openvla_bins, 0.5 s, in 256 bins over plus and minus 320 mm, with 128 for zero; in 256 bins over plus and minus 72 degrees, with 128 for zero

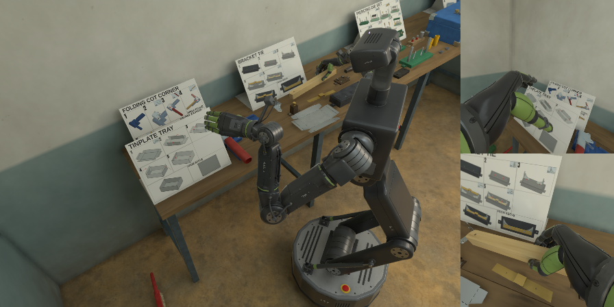R 529 -451 1908, -39 80 45, -54 -60 59, 29, tips 16 24 124, 21 69 125, 3 68 125, -13 67 121, -27 67 109. L -22 -123 1157, -25 -14 96, 94 21 28, 96, tips 15 12 123, 21 -106 124, 4 -106 125, -13 -107 122, -28 -104 102. Base. Camera 1172, -9 -71 -70

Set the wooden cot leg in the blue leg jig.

92 135 101 128 128 128 38 128 128 128 128 128 128 128 128 128 128 128 128 128 128 128 128 128 128 128 128 128 255 128 128 128 128 128 128 128 128 128 128 128 128 128 128 128 128 128 128
